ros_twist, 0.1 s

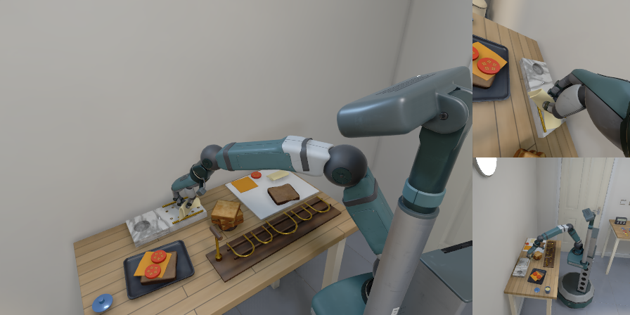R 468 498 117, 8 -2 -100, 57 82 3, 1, tips 17 42 122, 21 58 124, 4 59 124. Camera -306 504 731, 84 -20 -50, -26 -96 -4

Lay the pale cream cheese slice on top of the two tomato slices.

twist: {linear: {x: -0.178, y: 0.168, z: -0.044}, angular: {x: -0.02, y: 0.00, z: 0.38}}
gripper: {position: 0.001}
thumb: {thumb_x: 0.000, thumb_y: 0.000, thumb_z: 0.000}
index: {index_x: 0.000, index_y: 0.000, index_z: 0.000}
middle: {middle_x: 0.000, middle_y: 0.000, middle_z: 0.000}
